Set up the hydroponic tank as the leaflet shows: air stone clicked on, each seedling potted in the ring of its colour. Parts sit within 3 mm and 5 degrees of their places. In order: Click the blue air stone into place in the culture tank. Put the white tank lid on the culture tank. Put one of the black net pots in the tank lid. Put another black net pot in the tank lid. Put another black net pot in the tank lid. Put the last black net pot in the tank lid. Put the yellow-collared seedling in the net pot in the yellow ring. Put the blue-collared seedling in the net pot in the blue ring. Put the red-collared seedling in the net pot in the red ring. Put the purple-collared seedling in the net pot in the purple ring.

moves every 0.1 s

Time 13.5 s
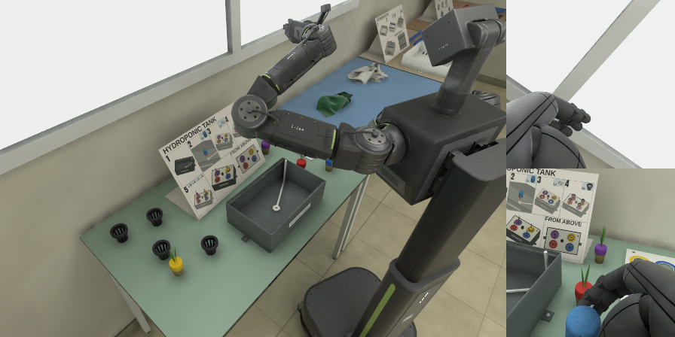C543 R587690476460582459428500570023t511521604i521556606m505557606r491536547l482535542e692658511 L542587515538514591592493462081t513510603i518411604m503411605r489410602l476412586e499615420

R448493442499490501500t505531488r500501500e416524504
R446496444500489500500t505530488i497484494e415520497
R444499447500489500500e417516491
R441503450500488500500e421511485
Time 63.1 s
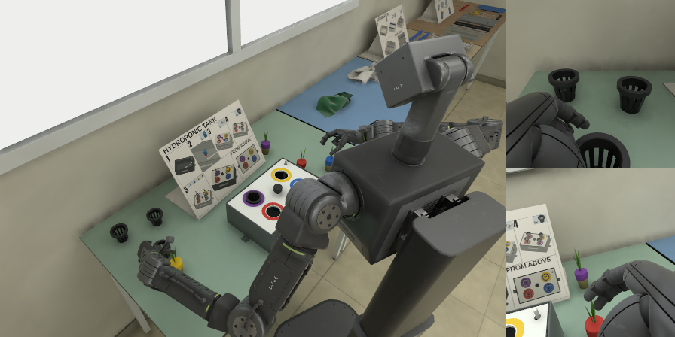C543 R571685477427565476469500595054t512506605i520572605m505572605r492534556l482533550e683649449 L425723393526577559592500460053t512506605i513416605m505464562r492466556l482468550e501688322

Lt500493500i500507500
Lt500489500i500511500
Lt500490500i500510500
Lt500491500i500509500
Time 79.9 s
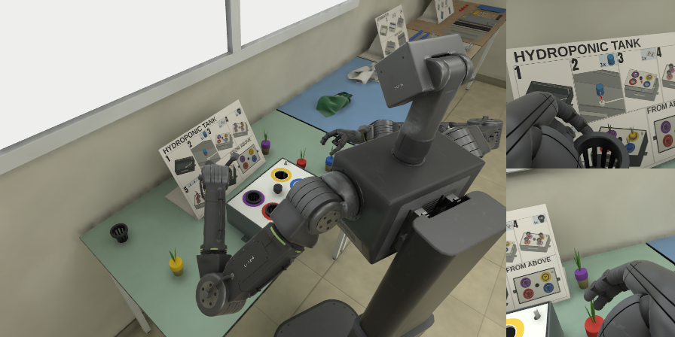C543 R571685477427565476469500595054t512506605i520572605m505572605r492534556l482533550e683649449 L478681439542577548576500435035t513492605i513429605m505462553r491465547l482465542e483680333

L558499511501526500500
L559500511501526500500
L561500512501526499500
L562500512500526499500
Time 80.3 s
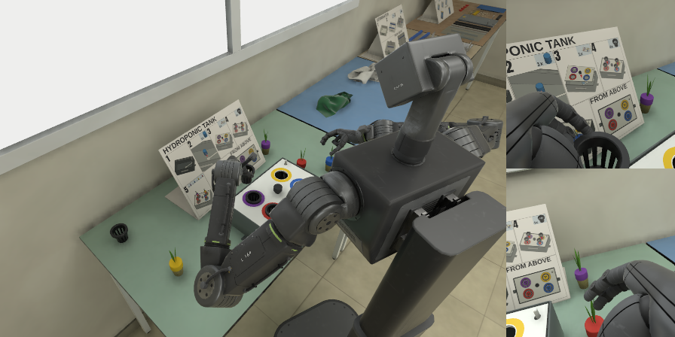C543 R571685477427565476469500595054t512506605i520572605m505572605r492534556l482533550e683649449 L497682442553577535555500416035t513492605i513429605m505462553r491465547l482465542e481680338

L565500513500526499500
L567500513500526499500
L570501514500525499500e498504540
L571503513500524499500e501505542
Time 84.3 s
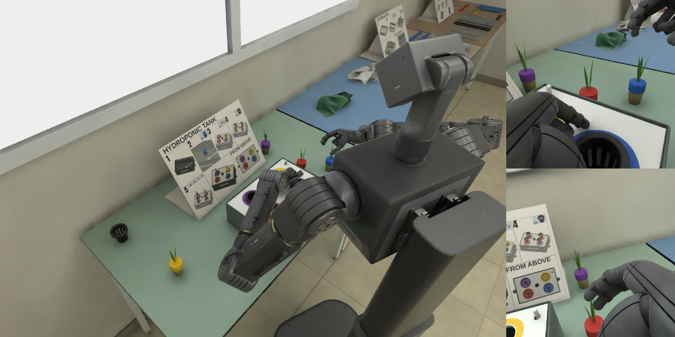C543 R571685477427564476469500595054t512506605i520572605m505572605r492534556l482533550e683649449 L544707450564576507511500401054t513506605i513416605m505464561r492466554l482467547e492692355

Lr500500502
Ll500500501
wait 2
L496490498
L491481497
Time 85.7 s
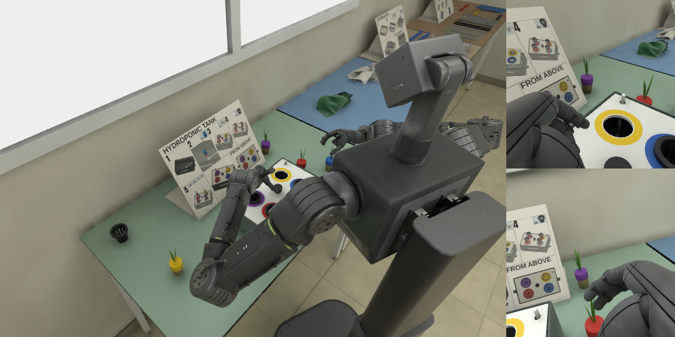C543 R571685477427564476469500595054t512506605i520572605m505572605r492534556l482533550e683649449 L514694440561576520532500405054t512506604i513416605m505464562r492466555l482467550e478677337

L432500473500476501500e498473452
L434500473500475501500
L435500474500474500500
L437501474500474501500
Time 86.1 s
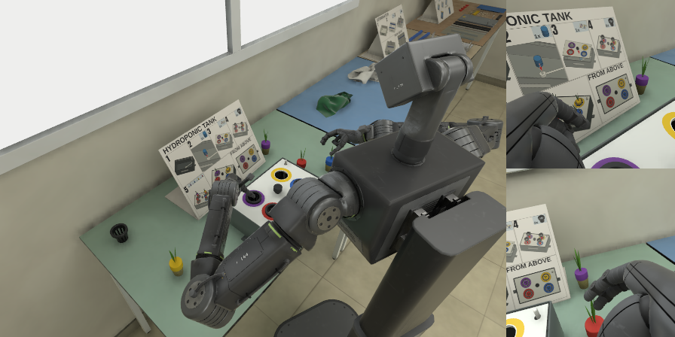C543 R571685477427564476469500595054t512506605i520572605m505572605r492534556l482533550e683649449 L492694433554576536556500417054t512506604i513416605m505464562r492466555l482467550e478669322

L438501475500474501500
L439501475500474501500
L440501475500473500500
L440501475500473500500
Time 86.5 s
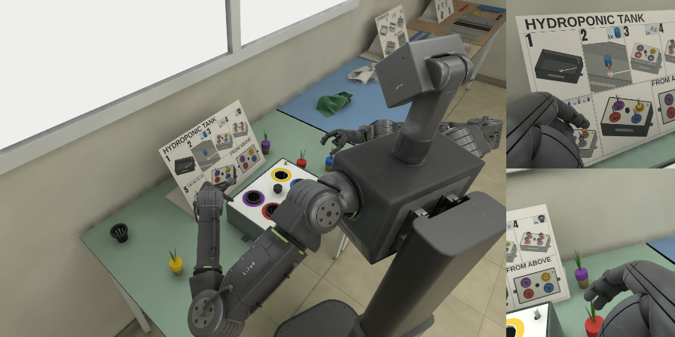C543 R571685477427564476469500595054t512506605i520572605m505572605r492534556l482533550e683649449 L472694426541576550577500436054t512506604i513416605m505464562r492466555l482467550e483669315

L440501475499473500500
L440502475499473501500
L439503475499473501500
L438504475500473501500
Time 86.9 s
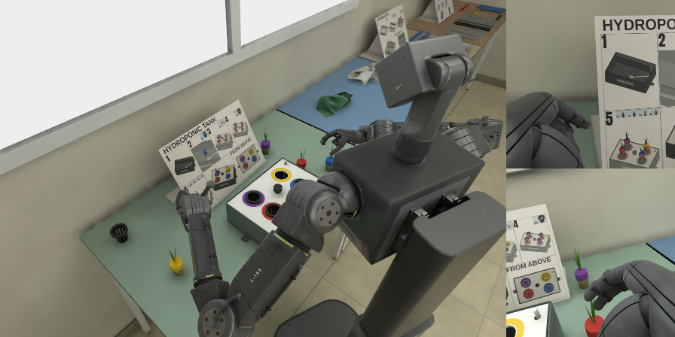C543 R571685477427565476469500595054t512506605i520572605m505572605r492534556l482533550e683649449 L452694419526577559592500460054t512506604i513416605m505464562r492466555l482467550e488673313

L437505475500473500500e504511508
L436505474500473500500
L434507474500474500500
L433509474500475501500
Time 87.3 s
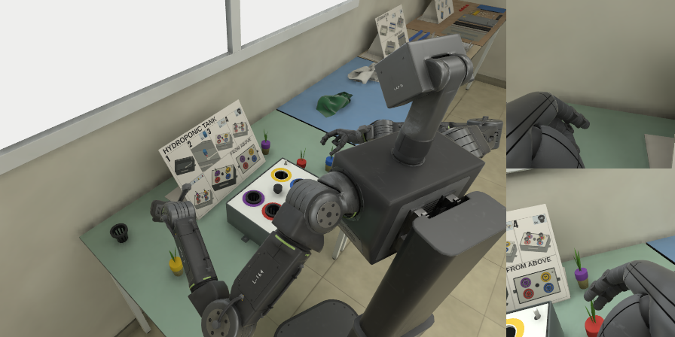C543 R571685477427565476469500595054t512506605i520572605m505572605r492534556l482533550e683649449 L431695412509576564599500487054t512506604i513416605m505464562r492466555l482467550e488676316

L433512474499476501500
L433515474499477501500e489505521
L435520474499479500500e487502522
L437523476500483500500e485500523
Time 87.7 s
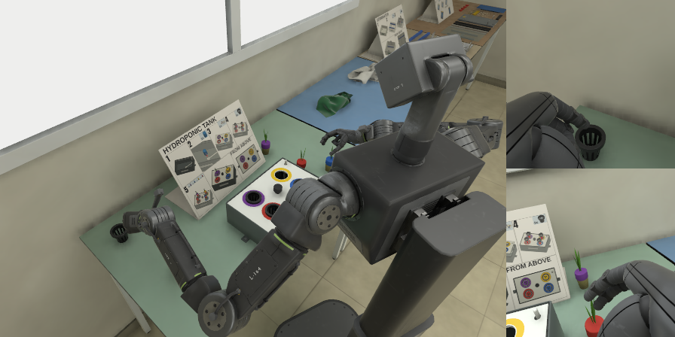C543 R571685477427565476469500595054t512506605i520572605m505572605r492534556l482533550e683649449 L409699404493576564599500512054t512506604i513416605m505464562r492466555l482467550e485677322

L444524480500488500500e484497522
L451524484
L462522490
L473520495499498501500
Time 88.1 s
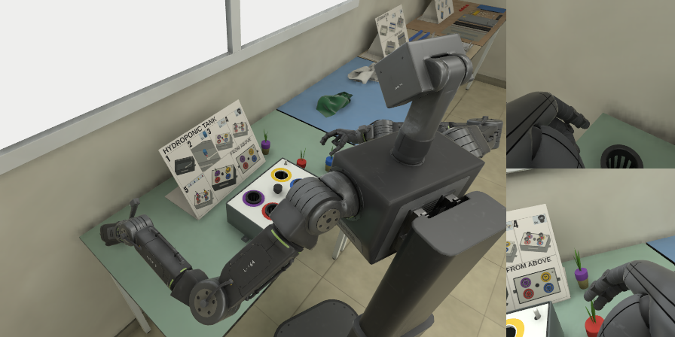C543 R571685477427565476469500595054t512506605i520572605m505572605r492534556l482533550e683649449 L392707400487576564598499521054t512506604i513416605m505464562r492466555l482467550e480676329

L484513498
hold
hold
L501501499
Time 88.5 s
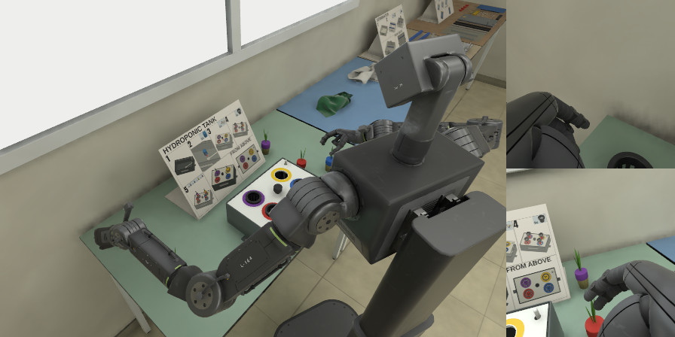C543 R571685477427565476469500595054t512506605i520572605m505572605r492534556l482533550e683649449 L388710399486577563598500522054t512506604i513416605m505464562r492466555l482467550e478675332

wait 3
L501499500
hold
L502499500
hold
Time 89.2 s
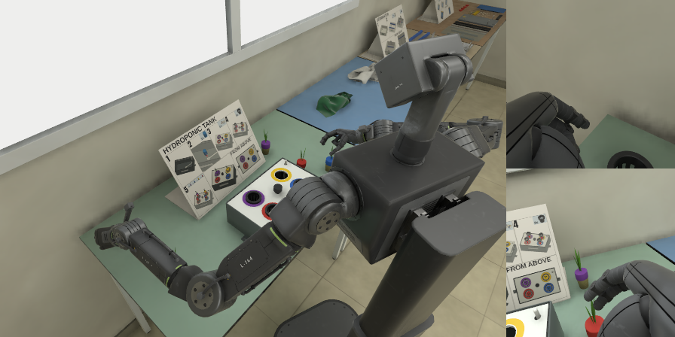C543 R571685477427565476469500595054t512506605i520572605m505572605r492534556l482533550e683649449 L388710399486577563598500522054t512506604i513416605m505464562r492466555l482467550e478675332

hold
hold
L500505505
L498512511
L497520516
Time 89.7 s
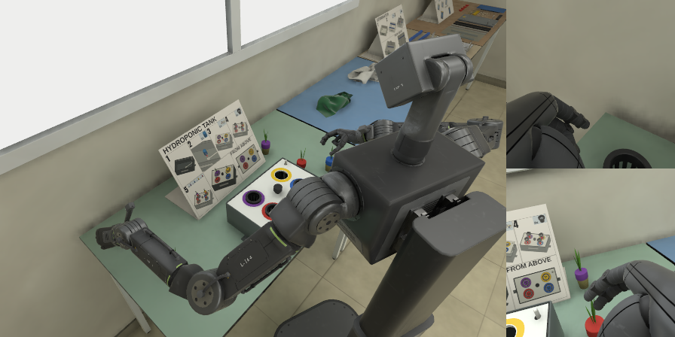C543 R571685477427565476469500595054t512506605i520572605m505572605r492534556l482533550e683649449 L388713401486577563598500522054t512506604i513416605m505464562r492466555l482467550e478676334

L496523520
L497523520
L497520518
L498516514
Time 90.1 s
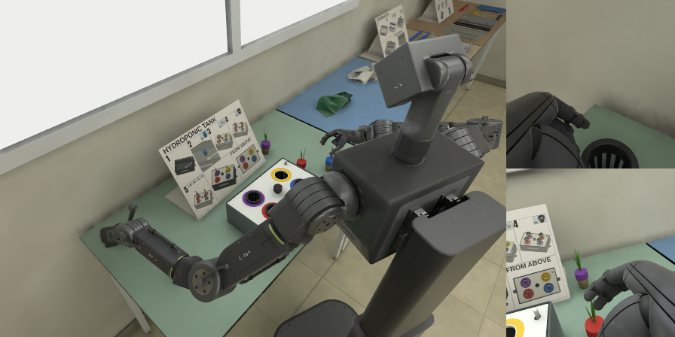C543 R571685477427565476469500595054t512506605i520572605m505572605r492534556l482533550e683649449 L386720408486577563598500522054t512506604i513416605m505464562r492466555l482467550e477678342

L499512510
L500507506
hold
hold
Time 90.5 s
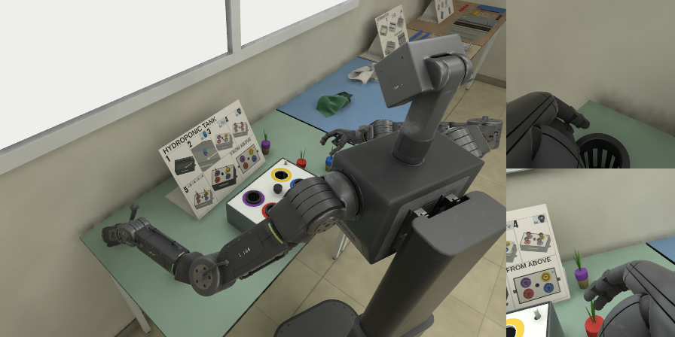C543 R571685477427565476469500595054t512506605i520572605m505572605r492534556l482533550e683649449 L386723410486577563598500522054t512506604i513416605m505464562r492466555l482467550e477679346

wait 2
Lt500493500i499504500
Lt500488500i499510500
Lt500488500i500510500
Lt500489500i500510500
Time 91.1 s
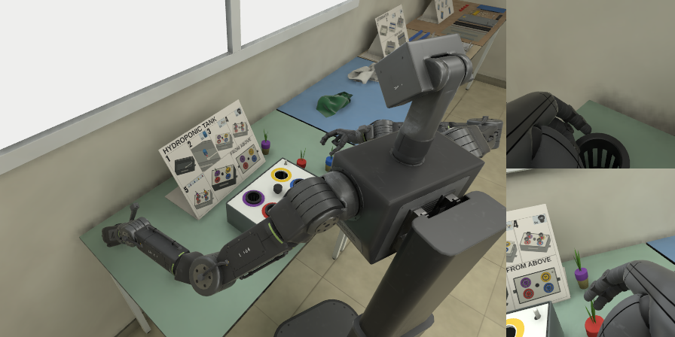C543 R571685477427565476469500595054t512506605i520572605m505572605r492534556l482533550e683649449 L386723410486577563598500522039t513495604i512425606m505464562r492466555l482467550e477679346

Lt500494500i500504500
Lt500497500i500501500
Lt501492500i501506500m500500499r500500499l500500499
Lt501487499i501512500m500500497r500500497l500500498
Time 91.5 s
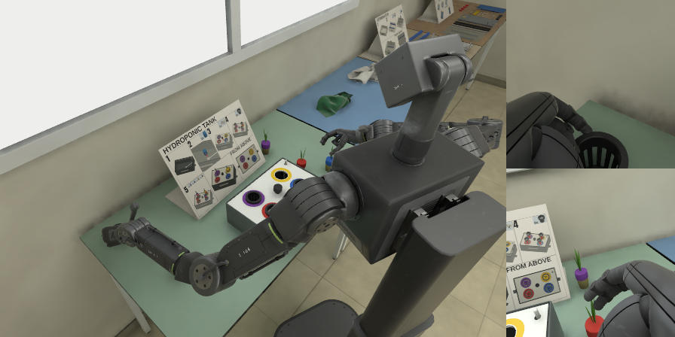C543 R571685477427565476469500595054t512506605i520572605m505572605r492534556l482533550e683649449 L386723410486577563598500522035t513492605i513426606m505464562r492466555l482467549e477679346

Lt501487499i501514500l501500498
Lt501487499i501515499m500500497r500500498l501500498
Lt501487499m500500497r500500498l501500498
Lr500500498l500500498
Lm500500497r500500498l500500498
hold
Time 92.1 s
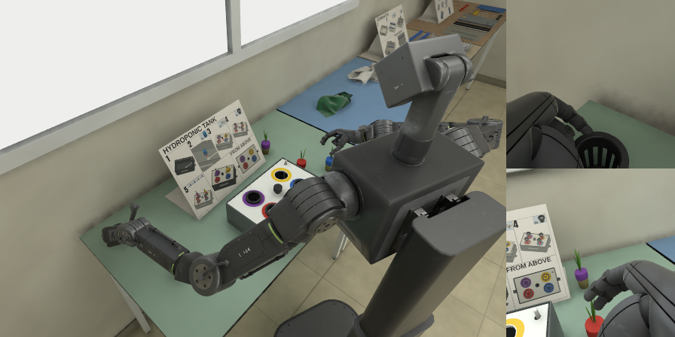C543 R571685477427565476469500595054t512506605i520572605m505572605r492534556l482533550e683649449 L386723410486577563598500522034t513492605i513428606m505464556r492466551l482467545e477679346

L501498499t501486498i501513499m500500498r500500498l500500498
L502491500
L503482500m500499498r500499498l500499499
L509468503
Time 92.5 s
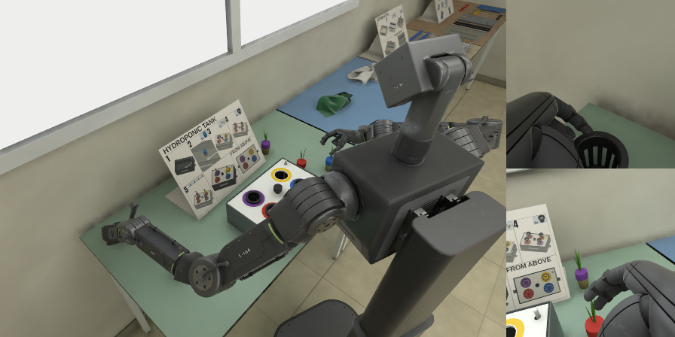C543 R571685477427565476469500595054t512506605i520572605m505572605r492534556l482533550e683649449 L386720410486577563598500522034t513491604i513427605m505463554r492466548l482466544e477679345

L517458505500501500500
L528451510500505500500e502495476
L539448515500509500500r500499499l500499499e501493473
L549450519500513500500e501492473
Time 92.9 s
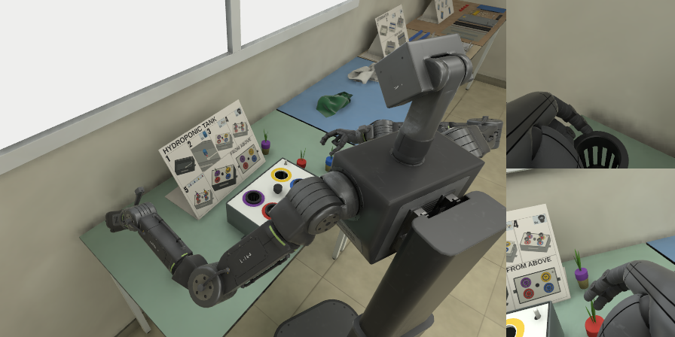C543 R571685477427565476469500595054t512506605i520572605m505572605r492534556l482533550e683649449 L395705413489577563598500517034t513491604i513427605m505463553r492465548l482465543e478678338

L556455522500515500500e502493476
L560462524501518500500
L564469525501519499500
L566476526500521499500
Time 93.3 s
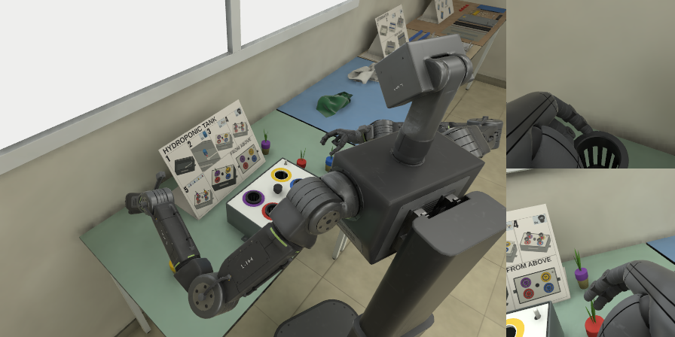C543 R571685477427565476469500595054t512506605i520572605m505572605r492534556l482533550e683649449 L414693421500577564600501500034t513491604i513427605m505463553r492464547l482465543e479676331

L568481526500522499500
L569486527500523499500e501497492
L570489528500523499500e500497495
L570492528500524499500e498497498
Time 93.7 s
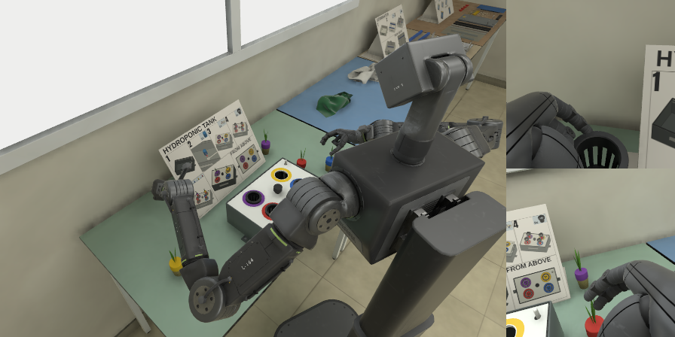C543 R571685477427565476469500595054t512506605i520572605m505572605r492534556l482533550e683649449 L436689429515577562597501476034t513491604i513427605m505463553r492464547l482465543e480676329

L570495528500524499500e498498502
L570497528501524499500e497499505
L570498528501524499500
L570499528501524499500
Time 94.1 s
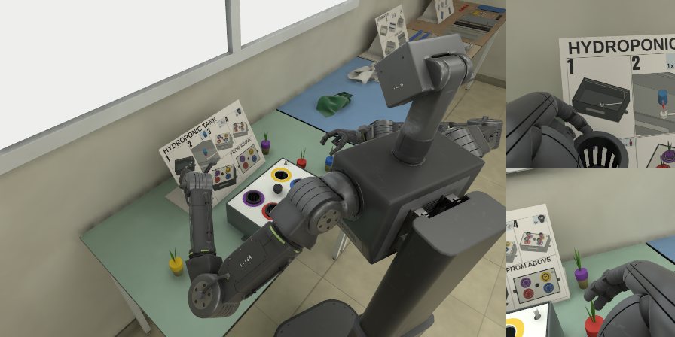C543 R571685477427565476469500595054t512506605i520572605m505572605r492534556l482533550e683649449 L458688438530577556588500453034t513491604i513427605m505463553r492464547l482465543e479676330

L570499528500524500500
L570500528500523500500
L571500528500522500500
L571500528501521499500
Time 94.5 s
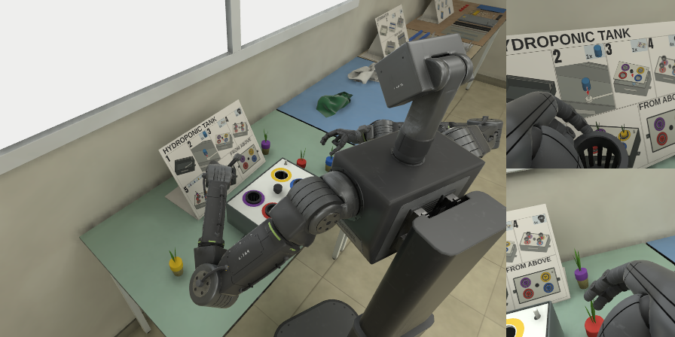C543 R571685477427565476469500595054t512506605i520572605m505572605r492534556l482533550e683649449 L481688447543577547574500433034t513491604i513427605m505463553r492464547l482465543e479678337

L571500529501521499500
L571501529501519499500
L571502529500518500500
L569503528500515500500
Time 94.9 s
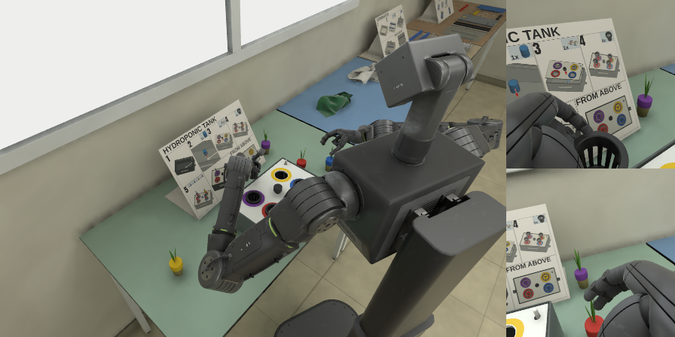C543 R571685477427565476469500595054t512506605i520572605m505572605r492534556l482533550e683649449 L503689456552577538559500419034t513491604i513427605m505463553r492464547l482465543e481683349

L567504526500513500500
L561505523
L552508519
L539510514
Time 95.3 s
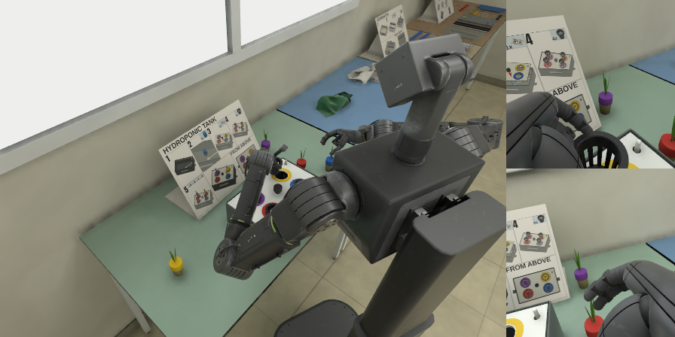C543 R571685477427565476469500595054t512506605i520572605m505572605r492534556l482533550e683649449 L522691463554577533552500414034t513491604i513427605m505463553r492464547l482465543e489689361

L527512509
L515509505
hold
L502502500
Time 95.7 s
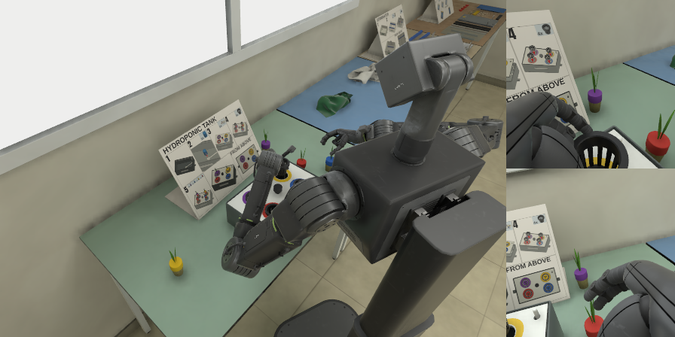C543 R571685477427564476469500595054t512506605i520572605m505572605r492534556l482533550e683649449 L527694465555577533551500414034t513491604i513427605m505463553r492464547l482465543e494692364

hold
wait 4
L499499498
hold
L499499498
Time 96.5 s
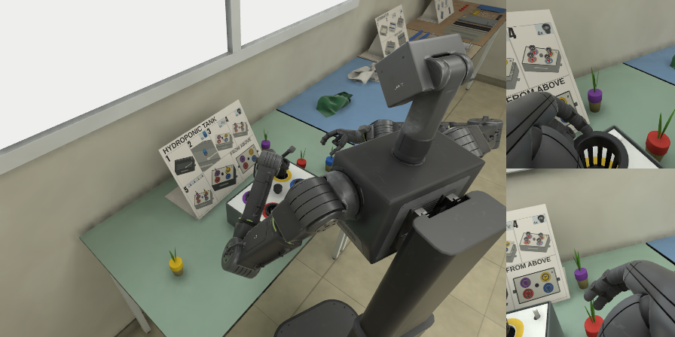C543 R571685477427564476469500595054t512506605i520572605m505572605r492534556l482533550e683649449 L527694465555577533551500414034t513491604i513427605m505463553r492464547l482465543e494692364

hold
hold
L500505498
L501512497
L501520497
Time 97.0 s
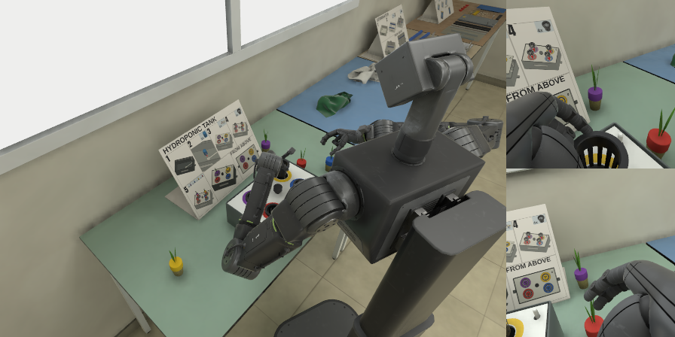C543 R571685477427564476469500595054t512506605i520572605m505572605r492534556l482533550e683649449 L527696464555577533551500414034t513491604i513427605m505463553r492464547l482465543e494692363

L501524497
L500525498
L500524498
L500519499
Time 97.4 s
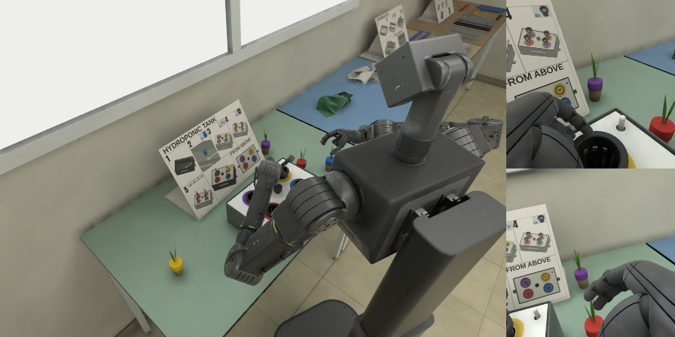C543 R571685477427564476469500595054t512506605i520572605m505572605r492534556l482533550e683649449 L527704464555577533551500414034t513491604i513427605m505463553r492464547l482465543e496693360

L500513499
L500507499
hold
hold
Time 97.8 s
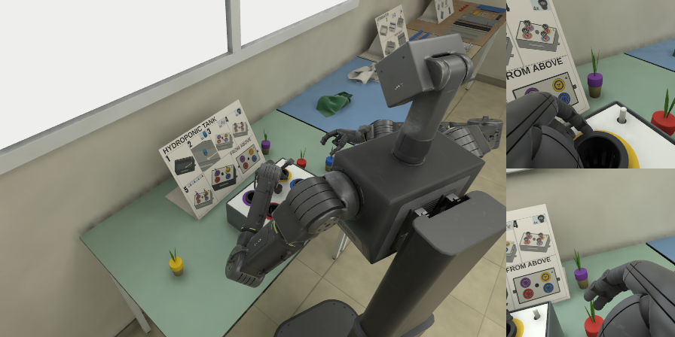C543 R571685477427564476469500595054t512506605i520572605m505572605r492534556l482533550e683649449 L527707464555577533551500414034t513491604i513427605m505463553r492464547l482465543e496694359

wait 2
Lt500493500i500507500
Lt499500500i500501500
Lt500501500i500499500
Lt500501500i500498500
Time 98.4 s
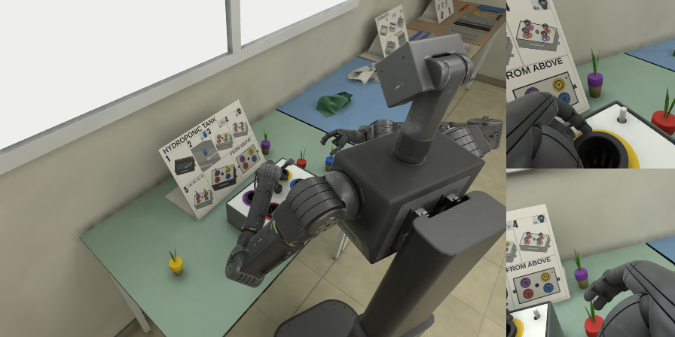C543 R571685477427564476469500595054t512506605i520572605m505572605r492534556l482533550e683649449 L527707464555577533551500414036t513493604i513426605m505463553r492464547l482465543e496694359

Lt500502500i500498500
Lt500503500i500498500
Lt500511500i500493500m500501503r500500501l500501503
Lt500512500i500491500m500500505r500502505
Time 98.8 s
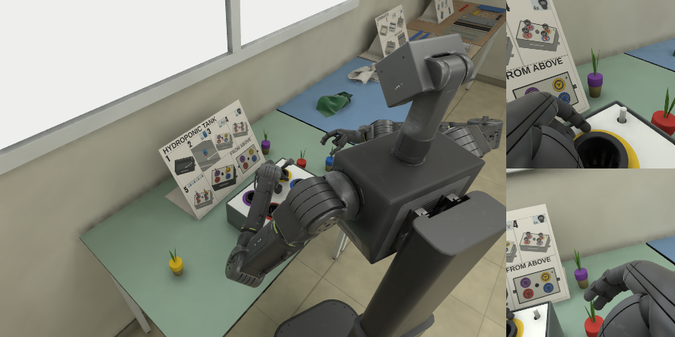C543 R571685477427564476469500595054t512506605i520572605m505572605r492534556l482533550e683649449 L527707464555577533551500414047t513500605i513419605m505463555r492465548l482466544e496694359

Lt500508500i500494500m500500505l500501505
Li500499500m500500505r500501503
Lm500500504r500500502
Lm500500503l500500501
Lm500500502r500500502l500500501
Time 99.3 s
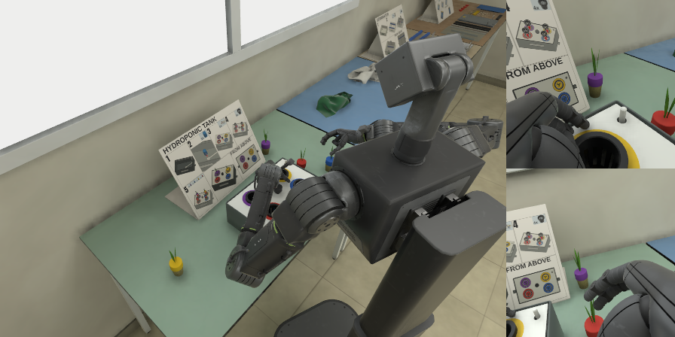C543 R571685477427564476469500595054t512506605i520572605m505572605r492534556l482533550e683649449 L527707464555577533551500414054t513506604i513416605m505463562r492466554l482466549e496694359

Lr500500502l501501502
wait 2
L497490497t500495500i500505500
L494480494
L487466487t500495500i500504500
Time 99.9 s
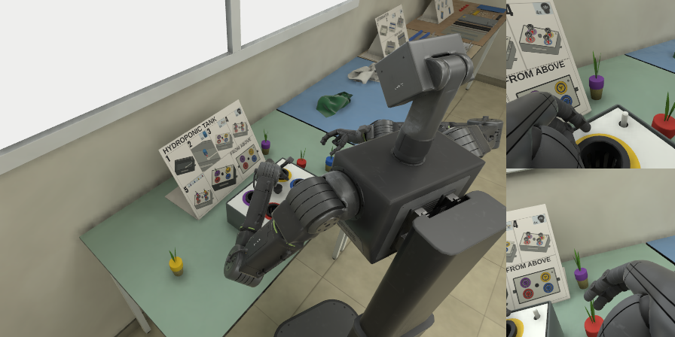C543 R571685477427564476469500595054t512506605i520572605m505572605r492534556l482533550e683649449 L526703463555577533551500414046t513501605i513421606m505463562r492466555l482467550e496694359

L481458479
L472454469t500495501i500505501m500500499l500500499e466478481
L466456460t500498500i500501500m500501500l500500499
L460461452t500498500i500501500m500501500
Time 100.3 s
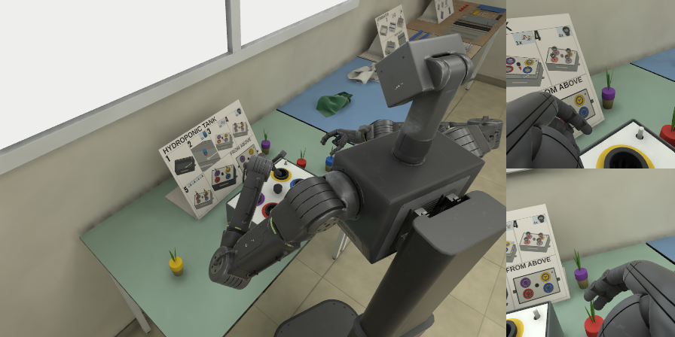C543 R571686477427564476469500595054t512506605i520572605m505572605r492534556l482533550e683649449 L517689454555577533552500414041t513497605i513424606m505464562r492466555l482467549e487688354

L456468447t500494500i500505500m500500499r500500499
L455475444500500499500t500500499i500500499m500499500r500500501l500500501
L454481443500499499500t500499500i500501500r500500501
L454485442501495499500t500503500i500497500m500500501e494452424
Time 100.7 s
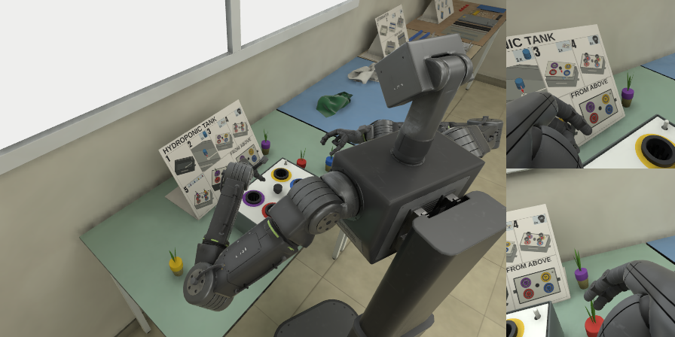C543 R571685477427564476469500595054t512506605i520572605m505572605r492534556l482533550e683649449 L502682437555576534553500415039t513495605i513425606m505463562r492466556l482467550e476674334

L454489441501492500500i500499500e514466426
L454492441501488500500
L453495440501485500500
L452497439501482500500
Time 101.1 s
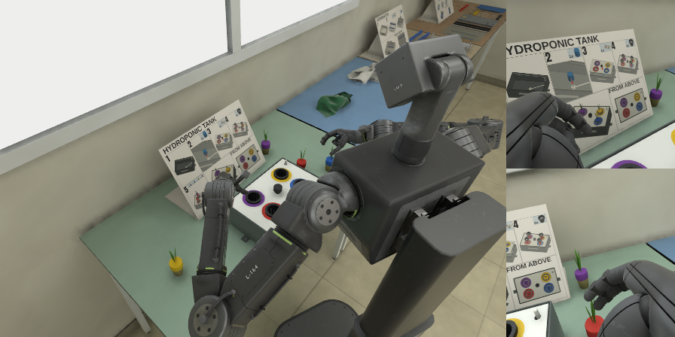C543 R571685477427564476469500595054t512506605i520572605m505572605r492534556l482533550e683649449 L487679419551575542563501423041t513497605i513424605m505463562r492466556l482467550e483666312

L452500438501481499500
L452502438501480499500
L452504438501479499500
L452506438501479499500e554509480
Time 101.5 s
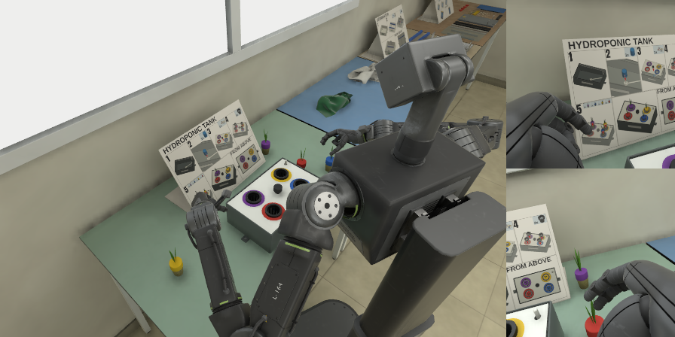C543 R571685477427564476469500595054t512506605i520572605m505572605r492534556l482533550e683649449 L472679401541573554578501438041t513497605i513424605m505463563r492466556l482467550e502668298

L452510438501479499500e550514489
L453514439501479499500e544514495
L454519440501479499500
L456525442501480499500
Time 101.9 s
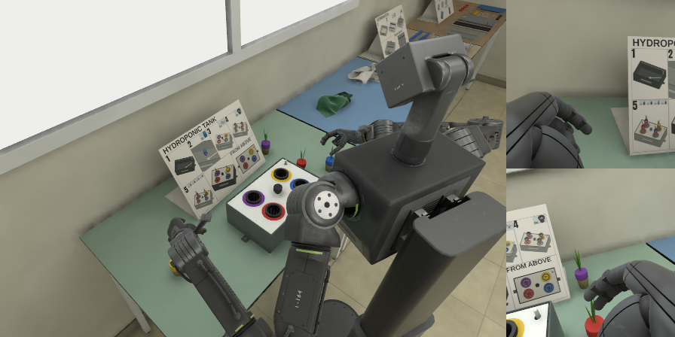C543 R571685477427564476469500595054t512506605i520572605m505572605r492534556l482533550e683649449 L456684382529572563590501457041t513497605i513424605m505463563r492466556l482467550e516672295

L457532444501481499500
L460539449501482499500
L463545455501484499500
L470548467500487500500
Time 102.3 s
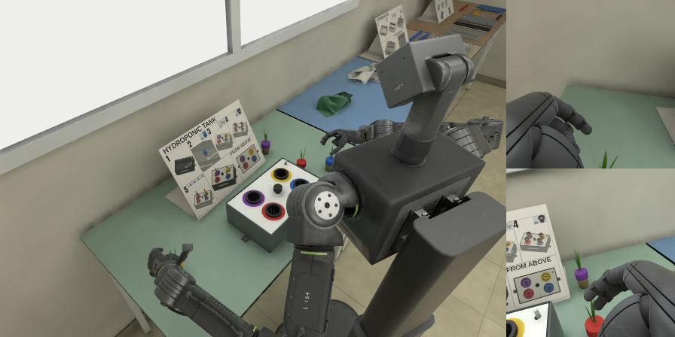C543 R571685477427565476469500595054t512506605i520572605m505572605r492534556l482533550e683649449 L443695367519570569597500474041t513497605i513424605m505463563r492466556l482467550e522675296

L476548480500491500500
L486542494
L493533503
L498520505
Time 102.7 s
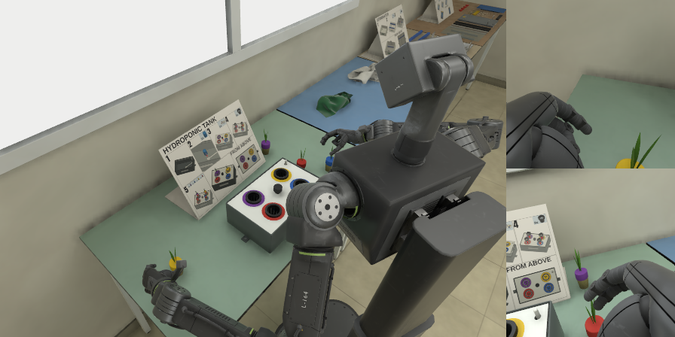C543 R571685477427565476469500595054t512506605i520572605m505572605r492534556l482533550e683649449 L438708365515570570598500480041t513497605i513424605m505463563r492466556l482467550e523679300

hold
hold
L500501500
hold
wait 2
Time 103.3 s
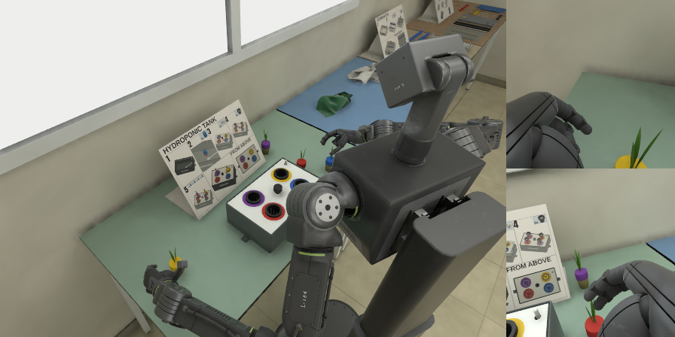C543 R571685477427565476469500595054t512506605i520572605m505572605r492534556l482533550e683649449 L438710366514571569598500480041t513497605i513424605m505463563r492466556l482467550e523680301

hold
hold
L501500500
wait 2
L502505505
L503511511
L504518518
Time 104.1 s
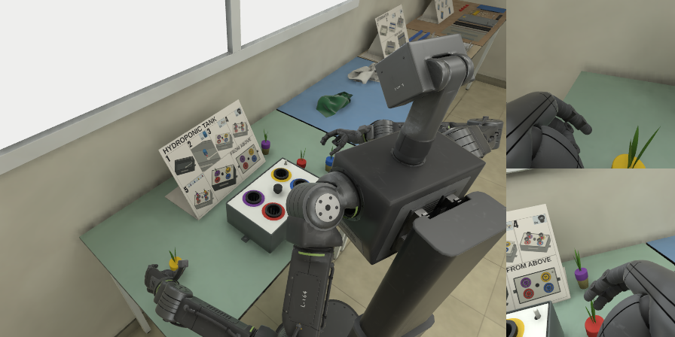C543 R571685477427565476469500595054t512506605i520572605m505572605r492534556l482533550e683649449 L438711367514571569598500480041t513497605i513424605m505463563r492466556l482467550e523681302

L505522522
L505522522
L505520519
L504516515
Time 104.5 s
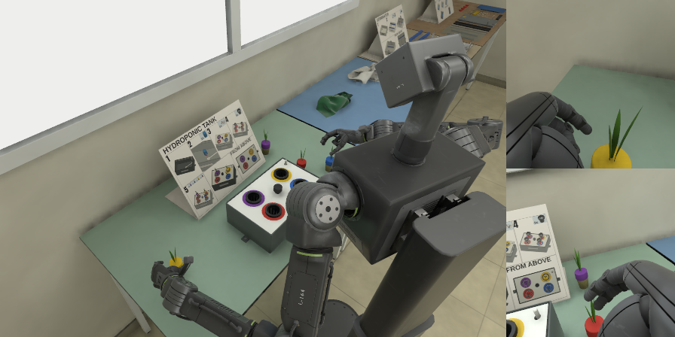C543 R571685477427565476469500595054t512506605i520572605m505572605r492534556l482533550e683649449 L440718374514571569598500480041t513497605i513424605m505463563r492466556l482467550e523685306

L503512511
L502507507
hold
hold
